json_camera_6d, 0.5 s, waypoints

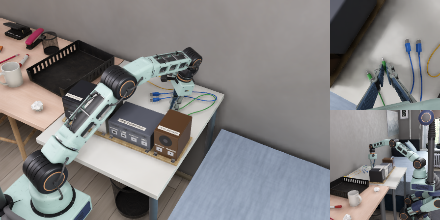R 36 -9 1582, -23 67 70, -34 -73 59, 10. Base. Camera 1815, 4 -75 -66
{"arm": {"position": [0.036, -0.009, 1.582], "rotation": [-0.912, 0.106, -0.396, -0.342, -0.731, 0.591], "gripper": 0.010}, "base": [0.000, 0.000, 0.000]}

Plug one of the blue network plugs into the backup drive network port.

{"arm": {"position": [0.038, -0.050, 1.581], "rotation": [-0.940, 0.083, -0.330, -0.265, -0.788, 0.556], "gripper": 0.000}, "base": [0.000, 0.000, 0.000]}
